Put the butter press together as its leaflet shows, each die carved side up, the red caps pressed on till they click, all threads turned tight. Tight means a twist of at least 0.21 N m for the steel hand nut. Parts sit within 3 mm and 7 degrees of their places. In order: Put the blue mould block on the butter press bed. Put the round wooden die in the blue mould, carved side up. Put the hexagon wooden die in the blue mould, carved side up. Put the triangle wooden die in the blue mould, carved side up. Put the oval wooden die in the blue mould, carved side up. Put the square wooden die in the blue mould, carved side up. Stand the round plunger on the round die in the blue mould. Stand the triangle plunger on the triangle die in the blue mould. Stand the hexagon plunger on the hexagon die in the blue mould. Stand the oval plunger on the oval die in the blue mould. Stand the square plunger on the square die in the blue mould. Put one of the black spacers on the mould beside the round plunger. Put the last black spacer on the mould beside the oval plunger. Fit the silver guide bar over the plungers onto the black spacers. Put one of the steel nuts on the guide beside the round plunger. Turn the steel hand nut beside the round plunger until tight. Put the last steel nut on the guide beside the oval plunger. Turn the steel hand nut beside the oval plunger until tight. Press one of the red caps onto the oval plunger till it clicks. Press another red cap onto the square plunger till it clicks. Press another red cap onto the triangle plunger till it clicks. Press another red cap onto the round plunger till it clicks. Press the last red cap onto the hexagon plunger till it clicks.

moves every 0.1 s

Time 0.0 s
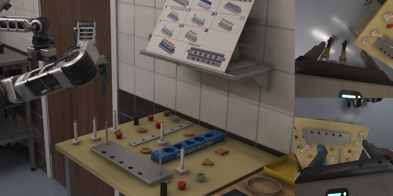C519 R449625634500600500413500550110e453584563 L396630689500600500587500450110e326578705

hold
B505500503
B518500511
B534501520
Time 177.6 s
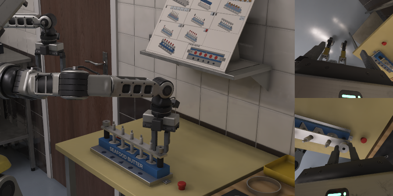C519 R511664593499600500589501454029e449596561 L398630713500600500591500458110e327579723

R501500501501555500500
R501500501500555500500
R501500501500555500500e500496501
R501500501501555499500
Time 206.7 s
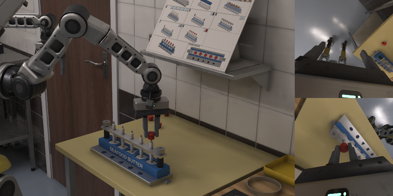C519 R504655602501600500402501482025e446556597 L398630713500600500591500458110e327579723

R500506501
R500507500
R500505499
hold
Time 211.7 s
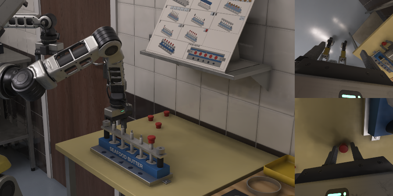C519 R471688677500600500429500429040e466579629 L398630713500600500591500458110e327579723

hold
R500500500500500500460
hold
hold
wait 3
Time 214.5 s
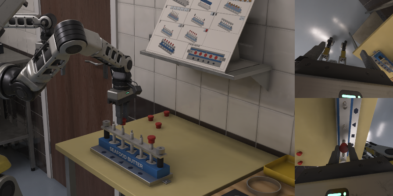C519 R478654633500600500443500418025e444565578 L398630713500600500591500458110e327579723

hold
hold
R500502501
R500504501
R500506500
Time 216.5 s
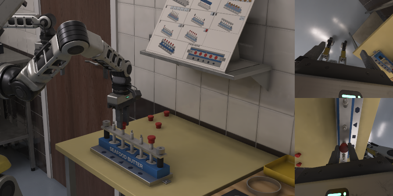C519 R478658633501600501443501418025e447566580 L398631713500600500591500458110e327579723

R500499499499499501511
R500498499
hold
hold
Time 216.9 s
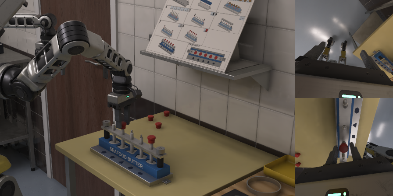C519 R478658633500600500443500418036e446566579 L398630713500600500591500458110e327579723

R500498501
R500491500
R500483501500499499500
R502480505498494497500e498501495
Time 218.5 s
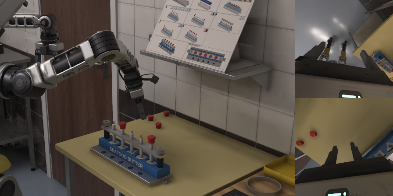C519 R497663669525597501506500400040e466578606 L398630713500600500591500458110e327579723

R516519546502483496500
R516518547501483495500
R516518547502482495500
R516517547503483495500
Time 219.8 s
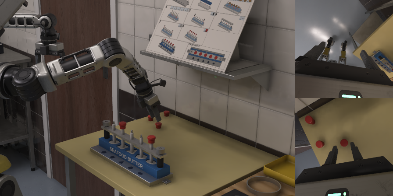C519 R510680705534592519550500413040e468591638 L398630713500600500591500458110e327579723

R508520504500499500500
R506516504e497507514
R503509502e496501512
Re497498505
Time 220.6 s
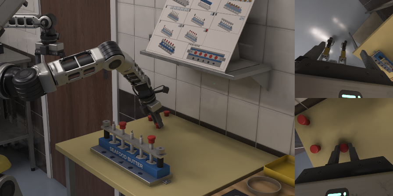C519 R513687706534592519550500414028e467595643 L398630713500600500591500458110e327579723

hold
R500499499
R499494497
R497487492
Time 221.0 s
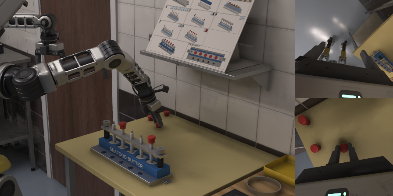C519 R513685705534592519550500414026e467594643 L398630713500600500591500458110e327579723

R494482481501500499500
R491480470501500498500
R488479462
R487478458500500499500
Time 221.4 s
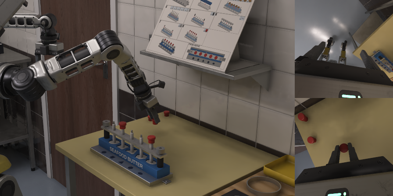C519 R509676692536591521551500414025e467583631 L398630713500600500591500458110e327579723

R487477456501500498500
R487476455
R487476455500499499500
R487477455
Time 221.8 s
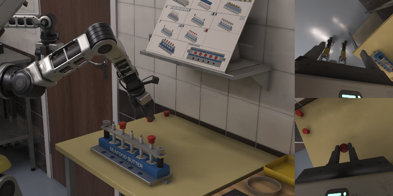C519 R504667675537590523551500414025e463573609 L398630713500600500591500458110e327579723

R488478455499499499500
R489477455499498500500
R490476454499498500500
R491477453499497501500
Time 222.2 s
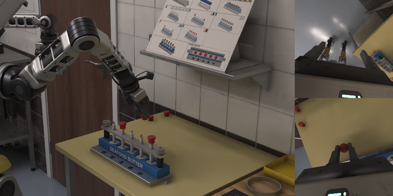C519 R498656653537590524554500416025e452565590 L398630713500600500591500458110e327579723

R492479453498496502500
R492482454497494503500e468504456
R488491455497493503500e471514455
R484499458498493503500e473522455
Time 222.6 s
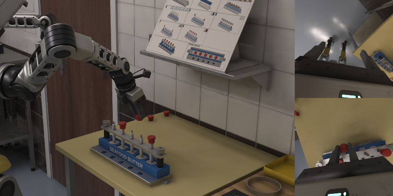C519 R493650634531592525562500421025e438567571 L398630713500600500591500458110e327579723

R484502463498495502500e475525461
R485504470e477524469
R490507481499499500500e486518480
R496509492e496511491
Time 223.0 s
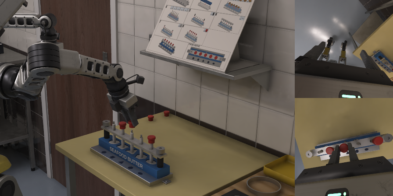C519 R487652624530592525565500424025e429577557 L398630713500600500591500458110e327579723

R500506497
R500502500
hold
hold
R500502500
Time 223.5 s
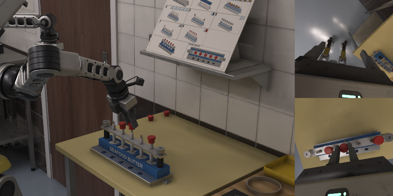C519 R487653623530592525565500424025e429578556 L398630713500600500591500458110e327579723

R499503501
R499505501
R500507500
R500505500
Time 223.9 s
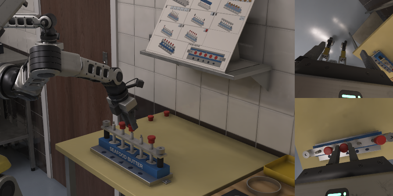C519 R487656623530592525565500424025e430578557 L398630713500600500591500458110e327579723

hold
hold
R500504500
R501508501
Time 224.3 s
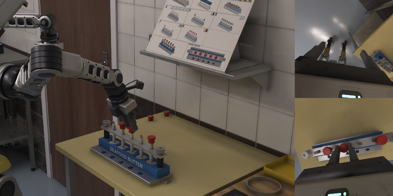C519 R487657624530592525565500424025e431578557 L398630713500600500591500458110e327579723

R501509501
R501510500
R501511500
hold
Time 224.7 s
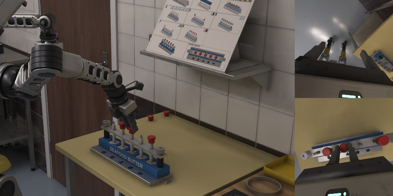C519 R487658624531592526565500424025e431578557 L398630713500600500591500458110e327579723

hold
hold
hold
hold
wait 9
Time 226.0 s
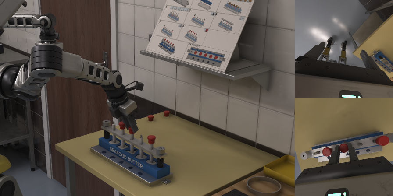C519 R487658624531592526565500424025e431578557 L398630713500600500591500458110e327579723

hold
hold
hold
hold
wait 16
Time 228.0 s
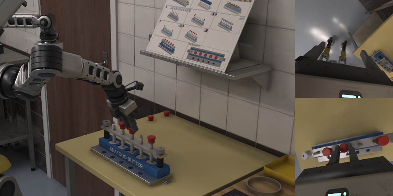C519 R487658624531592526565500424025e431578557 L398630713500600500591500458110e327579723

hold
hold
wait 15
R500504499
R499498499500500502511
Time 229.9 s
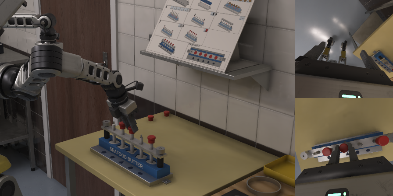C519 R487657624531592526565500424025e431578557 L398630713500600500591500458110e327579723

R499498499
hold
R500499500
R501498500
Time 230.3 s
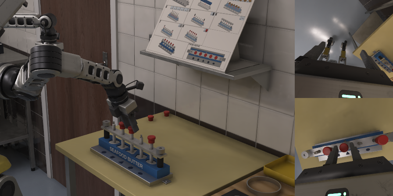C519 R487657623529592526565501424036e430578557 L398630713500600500591500458110e327579723

R500491500
R501483501
R506486508
R512494517501501499500
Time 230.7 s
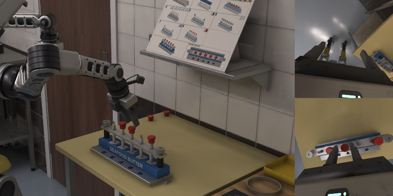C519 R488651625530592526565501424036e430577557 L398630713500600500591500458110e327579723

R517505530502501499500
R518513540503501499504e541510521
R516520545502502499500e546516525
R512524546501502499500
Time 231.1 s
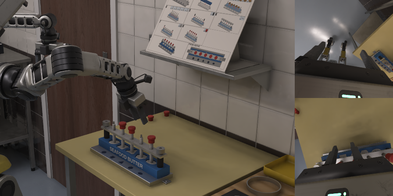C519 R495656641531591528563502422040e446581565 L398630713500600500591500458110e327578723

R509526547500502500500
R506526547500502501500
R505526547499502501500
R504525547499503501500
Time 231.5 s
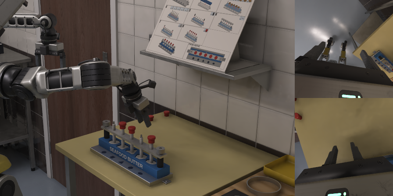C519 R498667661531592526561502421040e464597579 L398630713500600500591500458110e327578723

R503523548499503502500
R502521549498503502500
R502520549498502503500
R501517551498502503500e503550557
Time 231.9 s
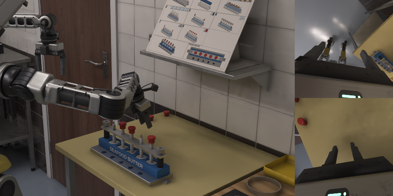C519 R499677682528594522557503418040e472627599 L398630713500600500591500458110e327578723

R501514552497503503500
R502510553497503503500
R503506553497503503500
R504502552497502503500
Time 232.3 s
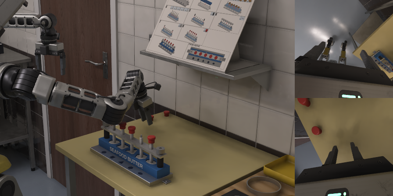C519 R500682702524596517554502416040e470639626 L398630713500600500591500458110e327579723

R504497550497502503500
R505493546497502503500
R506492537498502502500
R505494526499501502500
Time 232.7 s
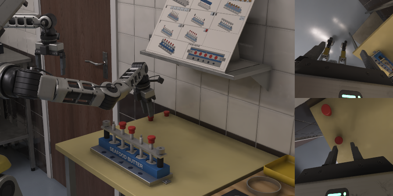C519 R502680724518598511550500414040e462633653 L398630713500600500591500458110e327579723

R504496513
R503497504500500500500
hold
hold
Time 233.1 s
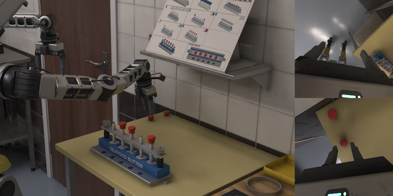C519 R503679727517598510550500413040e459630659 L398630713500600500591500458110e327579723

R503509501
R504518501
R504520502
R503516502
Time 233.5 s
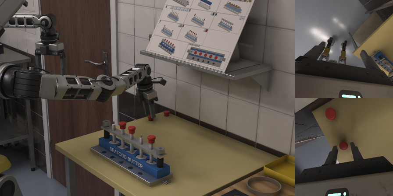C519 R504685728517598510550500413040e457631661 L398630713500600500591500458110e327579723

R502509501
R501503500
hold
R500500500500500500460
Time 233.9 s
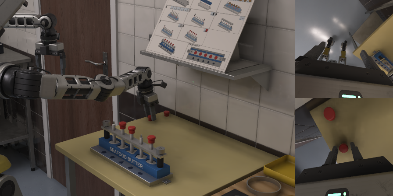C519 R504687728517598510550500413040e456631662 L398630713500600500591500458110e327579723

R500500500
hold
hold
R500499500
R499494498
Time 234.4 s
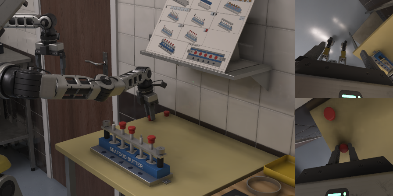C519 R504687728517598510550500413026e456631662 L398630713500600500591500458110e327579723

R497490494500500499500
R493489485501501498500
R490490478501501498500
R486490469500501497500
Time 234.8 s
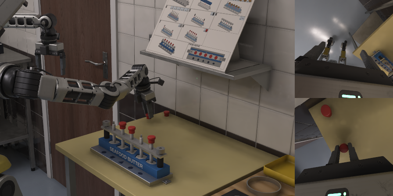C519 R502683722520597511549500413026e463635650 L398630713500600500591500458110e327579723

R482487462500501497500
R480484457501501497500
R481481455500501498500
R482479456
